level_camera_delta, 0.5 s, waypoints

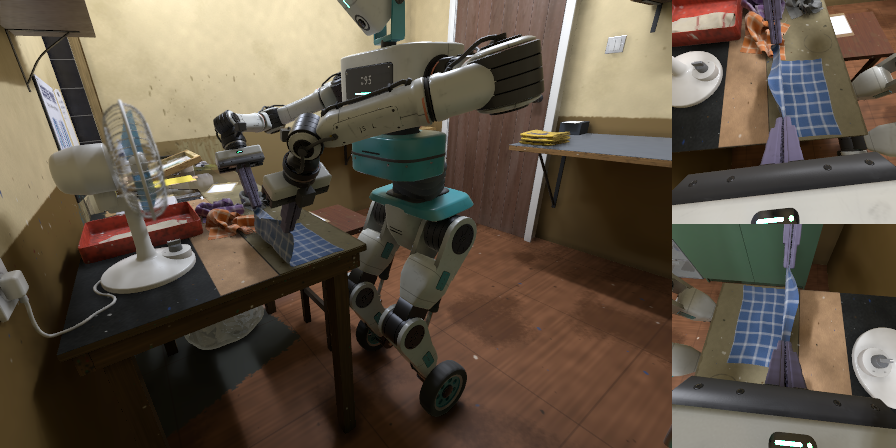R -244 276 859, 31 82 -48, -87 5 -49, 2. L -129 277 682, -30 82 49, 82 -4 57, 2. Base. Camera 1134, -2 38 93, 100 6 0

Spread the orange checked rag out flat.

R535505524484483524501 L537504523485518524501 B499500500
